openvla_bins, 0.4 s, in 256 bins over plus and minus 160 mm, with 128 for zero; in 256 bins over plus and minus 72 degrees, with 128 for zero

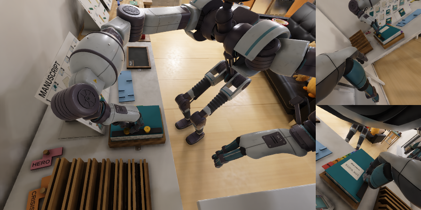R -119 92 580, -9 63 77, 94 -22 28, 0, tips 36 60 146, 32 68 153, 9 72 153. L 260 170 483, -9 64 77, 99 -4 14, 119, tips 22 14 152, 30 -130 154, 6 -130 154. Base. Camera 614, 8 -63 -77

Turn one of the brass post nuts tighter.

130 127 130 129 128 128 0 126 128 129 129 128 129 128 128 128 128 128 128 128 128 128 255 128 128 128 128 128 128 128 128 128 128 128 128
